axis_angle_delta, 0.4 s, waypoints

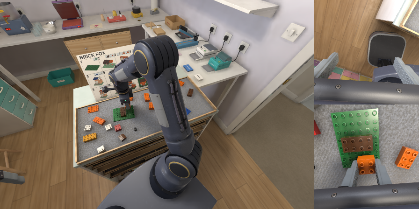R 492 -209 66, 0 0 -100, 89 -45 0, 30. L 328 291 234, 0 0 -100, 0 -100 0, 110. Base. Head -40 52. Camera 29 -48 660, 47 -40 -79, -65 -76 0

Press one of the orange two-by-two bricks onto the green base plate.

right position: 0.1 0.3 -2.9; rotation: -0.02 0.21 -0.98 0.1; gripper: 0.0
left position: 0.0 0.0 0.0; rotation: 0.26 -0.97 0.04 0.1
base: 0.0 0.0 0.0
head: 0.1 0.0
